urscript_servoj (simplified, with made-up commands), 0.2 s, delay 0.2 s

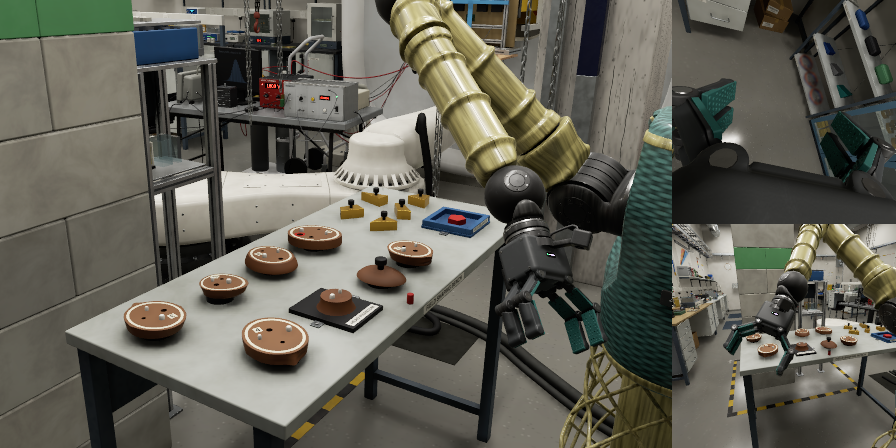R joints 156 40 29 141 53 12 49, 572 -57 250, 48 59 -65, 88 -35 33, 112. Torso joints 640. Base. Camera 1332 214 686, -71 -62 -34, -66 75 1
servoj([2.7229, 0.6944, 0.5075, 2.4638, 0.9178, 0.2093, 0.8596])
rq_move(0)
set_torso([0.640])
set_base([0.000, 0.000, 0.0000])

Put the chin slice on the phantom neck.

servoj([2.7170, 0.6924, 0.5051, 2.4571, 0.9168, 0.2039, 0.8573])
set_base([0.028, 0.000, 0.0033])
